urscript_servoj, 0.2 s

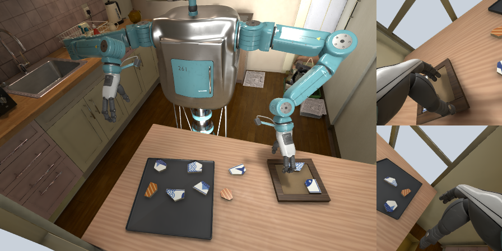R joints 94 58 -77 134 64 -89 73, 421 -209 293, 0 0 -100, 100 0 0, 96, tips 15 -12 123, 21 106 124, 4 106 125. L joints 91 85 -124 125 -154 59 -85, 372 419 73, -2 0 -100, -89 -46 2, 76, tips 15 -1 124, 21 -92 125, 4 -92 126. Torso joints 409. Base. Camera 884 254 765, -65 -26 -71, -28 95 -10
servoj([1.6450, 1.0204, -1.3513, 2.3302, 1.1159, -1.5530, 1.2760]) # right
rq_move(0) # right
set_thumb([0.015, -0.012, 0.123]) # right
set_index([0.021, 0.106, 0.124]) # right
set_middle([0.004, 0.106, 0.125]) # right
servoj([1.5938, 1.4794, -2.1580, 2.1842, -2.6937, 1.0233, -1.4854]) # left
rq_move(52) # left
set_thumb([0.015, -0.001, 0.124]) # left
set_index([0.021, -0.092, 0.125]) # left
set_middle([0.004, -0.092, 0.126]) # left
set_torso([0.409])
set_base([0.000, 0.000, 0.0000])

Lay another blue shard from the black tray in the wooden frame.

servoj([1.6431, 1.0271, -1.3510, 2.3321, 1.1147, -1.5517, 1.2729]) # right
servoj([1.5544, 1.2826, -2.1138, 2.2243, -2.6488, 1.2811, -1.2047]) # left
rq_move(51) # left
set_index([0.021, -0.093, 0.125]) # left
set_middle([0.004, -0.093, 0.126]) # left
set_base([0.000, 0.000, -0.0002])
